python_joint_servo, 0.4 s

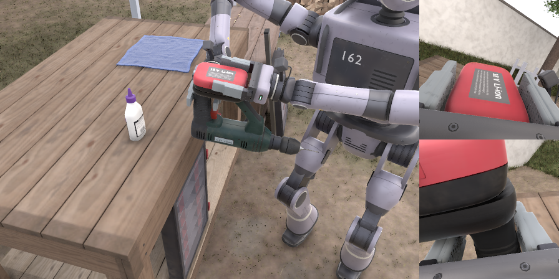R joints -33 119 17 118 -49 -19 -29, 545 -268 187, 86 48 -18, 50 -86 8, 61. L joints 98 -1 -100 81 146 28 145, 515 -227 273, 49 -85 19, -87 -45 21, 82. Torso joints 310. Camera 1105 280 697, -56 -53 -63, -67 74 -2
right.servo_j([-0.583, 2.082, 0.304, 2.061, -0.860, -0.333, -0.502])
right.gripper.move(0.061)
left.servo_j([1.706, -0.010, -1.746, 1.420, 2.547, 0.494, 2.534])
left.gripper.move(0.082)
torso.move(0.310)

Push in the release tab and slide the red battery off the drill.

right.servo_j([-0.548, 2.093, 0.289, 2.068, -0.822, -0.307, -0.482])
right.gripper.move(0.051)
left.servo_j([1.710, -0.013, -1.753, 1.421, 2.548, 0.506, 2.522])
left.gripper.move(0.094)
